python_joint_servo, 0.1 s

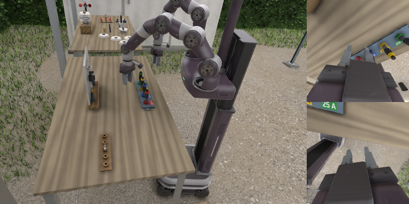R joints 32 3 55 103 0 19 -65, 299 -338 121, -1 1 -100, 55 -84 -1, 39. L joints -25 40 24 73 0 43 -10, 487 -14 137, 0 0 -100, -57 -82 0, 39. Torso joints 812. Base. Camera 386 1118 815, -5 -81 -59, -100 1 8
right.servo_j([0.560, 0.046, 0.959, 1.804, 0.004, 0.340, -1.143])
right.gripper.move(0.039)
left.servo_j([-0.442, 0.702, 0.413, 1.273, 0.007, 0.752, -0.171])
left.gripper.move(0.039)
torso.move(0.812)
base.move(0.000, 0.000, 0.000)

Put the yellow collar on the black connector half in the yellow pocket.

left.servo_j([-0.407, 0.743, 0.411, 1.242, -0.002, 0.740, -0.199])
